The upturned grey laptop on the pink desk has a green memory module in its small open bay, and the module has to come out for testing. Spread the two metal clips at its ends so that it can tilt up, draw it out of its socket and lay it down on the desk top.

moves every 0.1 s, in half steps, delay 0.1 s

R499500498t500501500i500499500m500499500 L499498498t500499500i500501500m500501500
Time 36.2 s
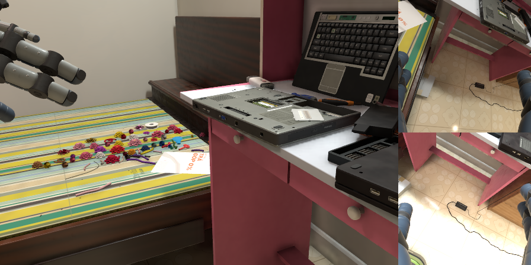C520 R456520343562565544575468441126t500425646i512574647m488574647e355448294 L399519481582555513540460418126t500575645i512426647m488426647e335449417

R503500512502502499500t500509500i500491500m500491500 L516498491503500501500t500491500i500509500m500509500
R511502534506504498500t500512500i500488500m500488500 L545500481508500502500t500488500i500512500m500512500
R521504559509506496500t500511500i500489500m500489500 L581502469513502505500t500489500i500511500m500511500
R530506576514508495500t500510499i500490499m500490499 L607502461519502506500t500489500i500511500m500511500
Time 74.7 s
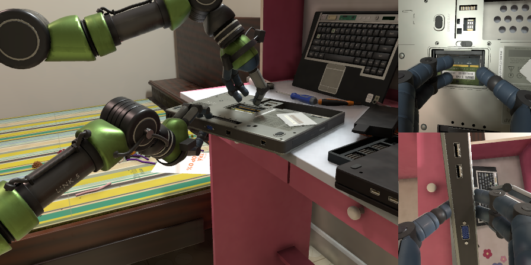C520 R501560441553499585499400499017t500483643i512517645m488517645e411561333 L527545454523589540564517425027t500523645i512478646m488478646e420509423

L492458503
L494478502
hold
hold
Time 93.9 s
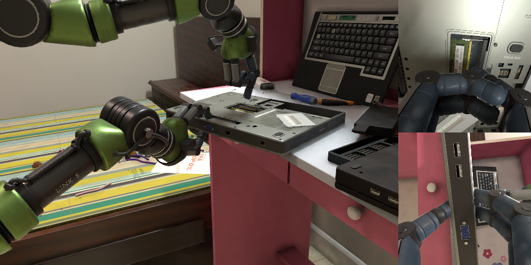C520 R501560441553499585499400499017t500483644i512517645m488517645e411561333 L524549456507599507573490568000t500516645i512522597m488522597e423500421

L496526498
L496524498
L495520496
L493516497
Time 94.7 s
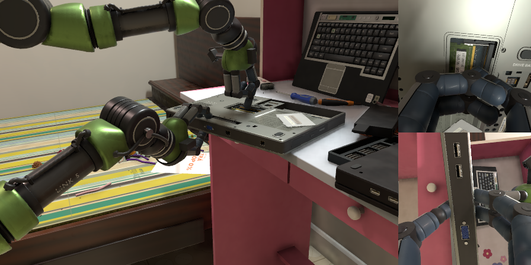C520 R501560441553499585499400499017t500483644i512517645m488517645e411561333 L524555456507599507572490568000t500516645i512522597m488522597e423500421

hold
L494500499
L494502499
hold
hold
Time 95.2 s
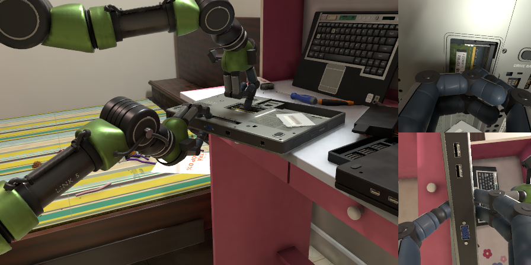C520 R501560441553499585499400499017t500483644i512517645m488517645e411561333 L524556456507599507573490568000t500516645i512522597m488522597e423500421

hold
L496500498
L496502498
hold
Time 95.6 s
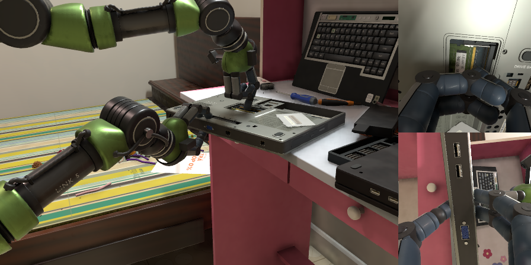C520 R501560441553499585499400499017t500483644i512517645m488517645e411561333 L524556456507599507572490568000t500515645i512522597m488522597e423499421

hold
Lt500501500
Lt500502501
Lt500503501
hold
L493498497t500504501
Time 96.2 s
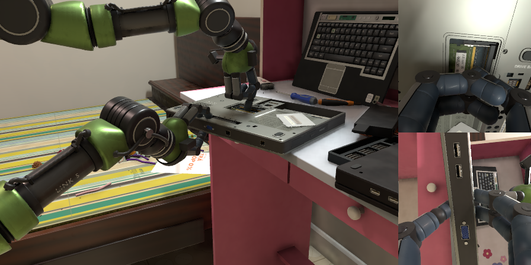C520 R501560441553499585499400499017t500483644i512517645m488517645e411561334 L524556456507599507572490568000t500515645i512522597m488522597e423499421

L491498497
Lt500504502
L492498496
L492498496t500501501
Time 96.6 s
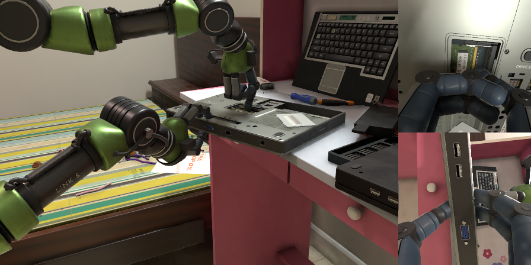C520 R501560441553499585499400499017t500483644i512517645m488517645e411561334 L524556456507599507572490568000t500517646i512522597m488522597e422502420

Lt500499500
Lt500497498
Lt500496497
Lt500495496
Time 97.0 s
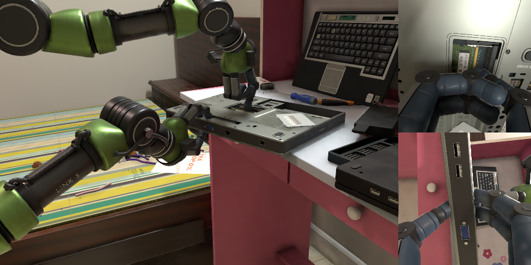C520 R501560441553499585499400499017t500483644i512517645m488517645e411561333 L524556456507599507572490568000t500516645i512522597m488522597e422503420

Lt500496497
Lt500499500
L493498497t500502503
L492498496t500505505
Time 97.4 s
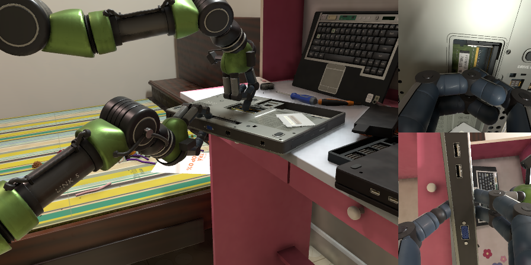C520 R501560441553499585499400499017t500483644i512517645m488517645e411561333 L524556456507599507572490568000t500513644i512522597m488522597e422503420

L491500494t500504503
L491500494t500505502
Lt500504501
Lt500503500
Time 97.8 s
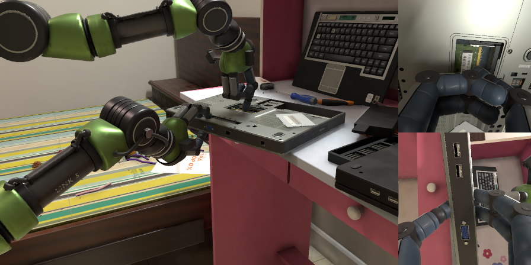C520 R501560441553499585499400499017t500483644i512517645m488517645e411561333 L523556455508599507572490568000t500517647i512522597m488522597e421506420

L494502499500500500500t500502498
Lt500500497
Lt500498497
Lt500495498
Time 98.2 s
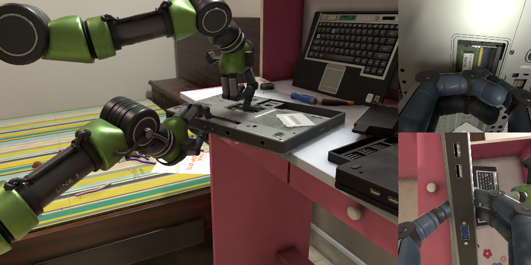C520 R501560441553499585499400499017t500483644i512517645m488517645e411561333 L523556455508599507572490568000t500517644i512522597m488522597e421507420

L496498498t500495500
L495498496t500496502
L494498495t500496503
L493500493t500496503
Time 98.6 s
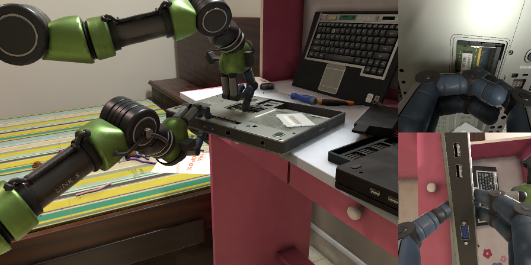C520 R500560441553499585499400499017t500483644i512517645m488517645e411561333 L523556455508599507572489568000t500515647i512522597m488522597e421507420

hold
Lt500497499
L495506496t500497496
Lt500498493
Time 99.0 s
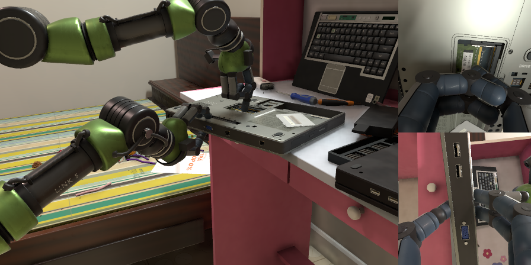C520 R500560441553499585499400499017t500483644i512517645m488517645e411561333 L522556455508599507572489568000t500516647i512522597m488522597e421508419

Lt500499492
Lt500497491
Lt500495494
L495494496t500492500
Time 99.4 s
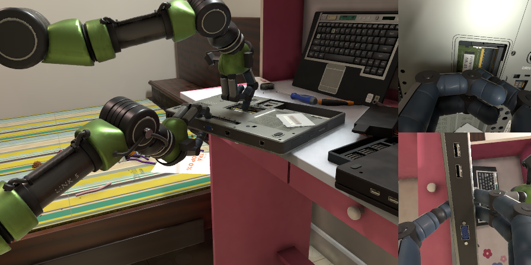C520 R500560441553499585499400499017t500483644i512517645m488517645e411561333 L522556455508599507572489568000t500517640i512522597m488522597e421508419

L495492496t500492503
L495492496
L495492496
L495492496
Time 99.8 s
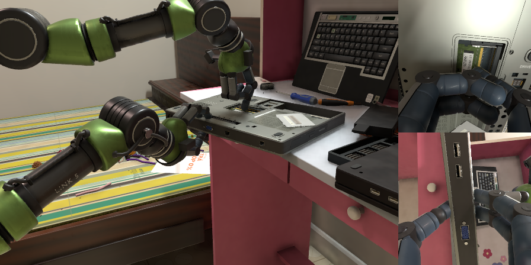C520 R500560441553499585499400499017t500483644i512517645m488517645e411561333 L522555455508599507572489568000t500516645i512522597m488522597e421509419

hold
L495496496
hold
hold
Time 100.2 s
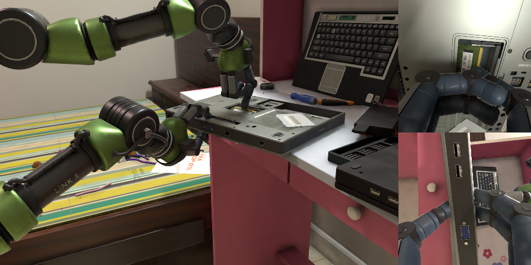C520 R500560441553499585499400499017t500483644i512517645m488517645e411561333 L522554455508599507572489568000t500516645i512522597m488522597e421509419

hold
L495496496
L495492496
L494490495
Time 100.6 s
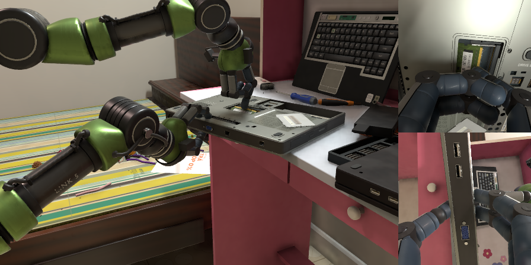C520 R500560441553499585499400499017t500483644i512517645m488517645e411561333 L522554454508599507573489568000t500515645i512522597m488522597e421509419

L491490494
L491490494
L491492494
L491492494
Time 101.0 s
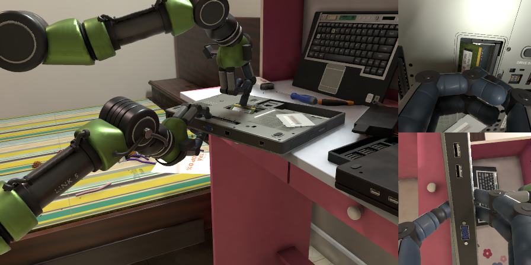C520 R500560441553499585499400499017t500483644i512517645m488517645e411561333 L522552454508599507572489568000t500514644i512522597m488522597e420510419

L490492492
L492494491
L492494491
hold
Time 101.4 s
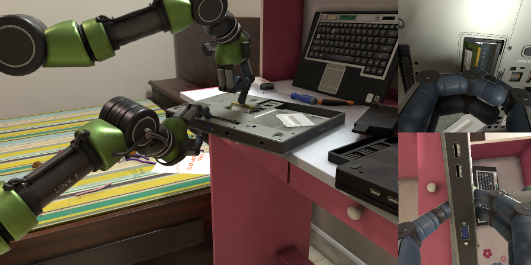C520 R500560441553499585499400499017t500483644i512517645m488517645e411561333 L521551453508599507572489568000t500513644i512522597m488522597e420512419

hold
hold
L496502498
hold
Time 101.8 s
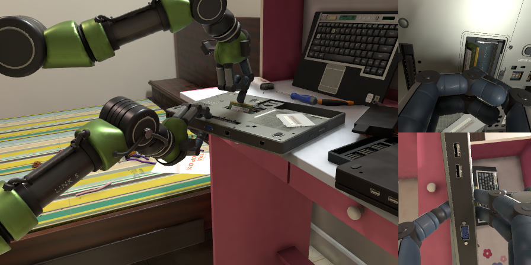C520 R500560441553499585499400499017t500483644i512517645m488517645e411561333 L520550453508599507572489568000t500512643i512522597m488522597e420512419

hold
L494500495
L491498494
L489498491
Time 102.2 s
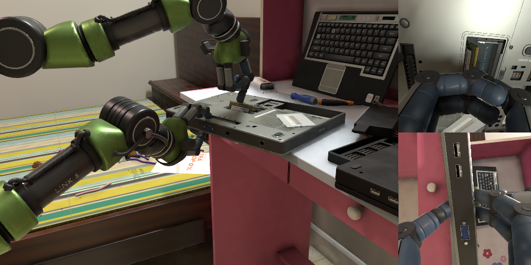C520 R501560441553499585499400499017t500483644i512517645m488517645e411561333 L520550452508599507572489568000t500511643i512522597m488522597e420513418

L489498491
L488496489
L489496491
L490496492
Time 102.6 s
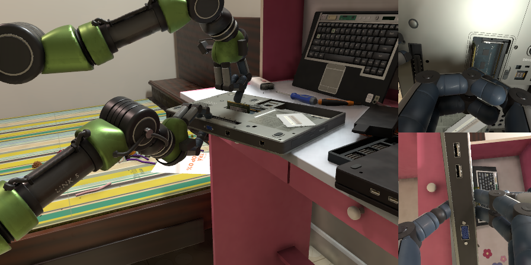C520 R501560441553499585499400499017t500483644i512517645m488517645e411561333 L518550451508599507572490568000t500510643i512522597m488522597e419515418

hold
hold
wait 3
L500498500
L501498502
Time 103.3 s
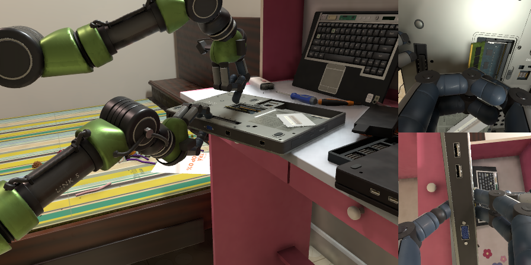C520 R501560441553499585499400499017t500483644i512517645m488517645e411561333 L518549451508599507572490568000t500510643i512522597m488522597e418516417

hold
hold
hold
Lt500510502i500499511m500498512
Lt500516502i500494515m500494515
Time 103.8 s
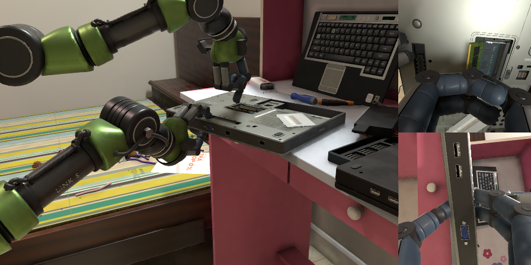C520 R501560441553499585499400499017t500483644i512517645m488517645e411561333 L518549451508599507572490568000t500510643i512522597m488522598e419515418

Lt500516502i500487519m500487519
Li500484519m500484519
Li500482518m500482518
Li500482515m500482515
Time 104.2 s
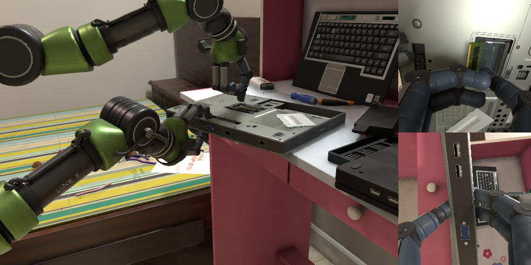C520 R501560441553499585499400499017t500483644i512517645m488517645e411561333 L518549451508599507572490568003t500527645i512507623m488506623e419515418

Li500485512m500485512
Li500488510m500488510
Li500492508m500491508
Li500493507m500492507
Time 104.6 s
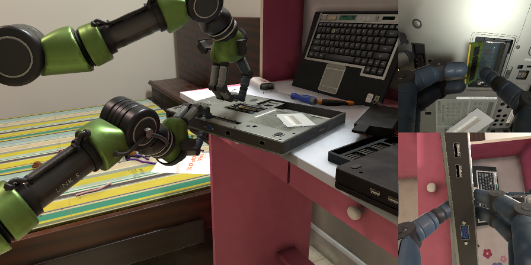C520 R501560441553499585499400499017t500483644i512517645m488517645e411561333 L518549451508599507572490568018t500527645i512492635m488491636e419515418

Li500493507m500492507
Li500492506m500493506
Li500492506m500493505
hold
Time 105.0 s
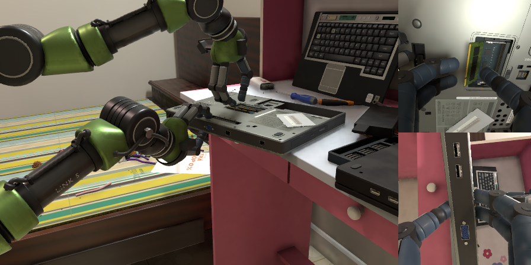C520 R501560441553499585499400499017t500483644i512517645m488517645e411561333 L518549451508599507572490568027t500527645i512483644m488482644e419515418

L500498500t500493500i500500502m500501501
L501500504t500489501i500503501m500503501
L502504506500502500500i500505500
L502508506t500496500i500504500m500504500
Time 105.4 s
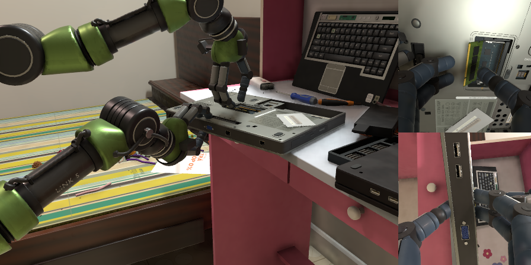C520 R501560441553499585499400499017t500483644i512517645m488517645e411561333 L519550452508599507573490568019t500518646i512482647m488482647e419515418

L502510503t500496498i500504499m500504499
L502508503t500490495i500509497m500509497
L501506502t500497499i500502499m500501499
L501504502t500494499i500504499m500504499
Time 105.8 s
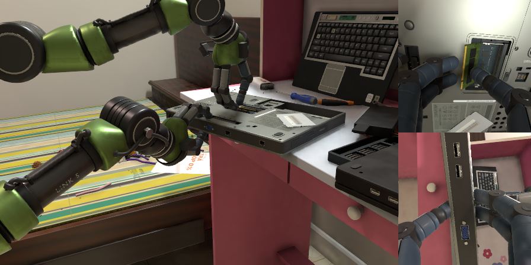C520 R501560441553499585499400499017t500483644i512517645m488517645e411561333 L519551452507599507573490567007t500512643i512488645m488488645e419514418

Lt500505503i500496502m500497502
hold
hold
Rt500525489i500475488m500477489
